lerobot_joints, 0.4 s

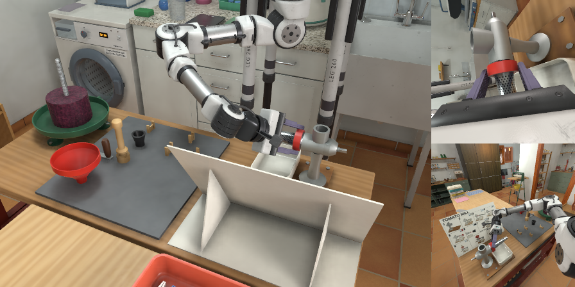R joints 55 90 -103 111 -30 75 -31, 558 138 977, -63 62 -46, 59 0 -81, 58. Torso joints 683. Base. Camera 1400 291 1558, -74 -34 -58, -41 91 -1
{"j1.pos": 54.9, "j2.pos": 90.4, "j3.pos": -102.7, "j4.pos": 111.0, "j5.pos": -29.8, "j6.pos": 74.7, "j7.pos": -30.6, "grip.pos": 53, "t1.pos": 683.1, "forward.pos": 0.0, "left.pos": 0.0, "turn_left.pos": 0.0}

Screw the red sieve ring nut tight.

{"j1.pos": 54.9, "j2.pos": 90.3, "j3.pos": -102.8, "j4.pos": 111.0, "j5.pos": -29.9, "j6.pos": 74.7, "j7.pos": -30.6, "grip.pos": 75, "t1.pos": 683.1, "forward.pos": -0.1, "left.pos": 0.0, "turn_left.pos": 0.0}
